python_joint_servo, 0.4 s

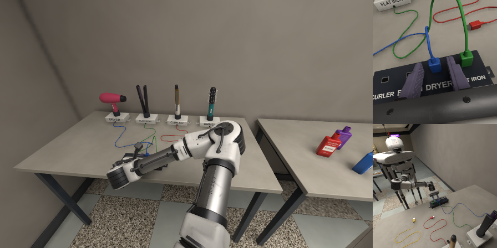R joints 52 105 -107 132 34 -92 -63, 757 -32 56, 76 -41 -50, -48 -88 0, 40. Torso joints 520. Base. Camera 252 -35 552, 77 -32 -55, -39 -92 0
arm.servo_j([0.916, 1.834, -1.859, 2.304, 0.600, -1.599, -1.104])
arm.gripper.move(0.040)
torso.move(0.520)
base.move(0.000, 0.000, 0.000)

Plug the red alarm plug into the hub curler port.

arm.servo_j([0.922, 1.853, -1.754, 2.318, 0.751, -1.656, -1.113])
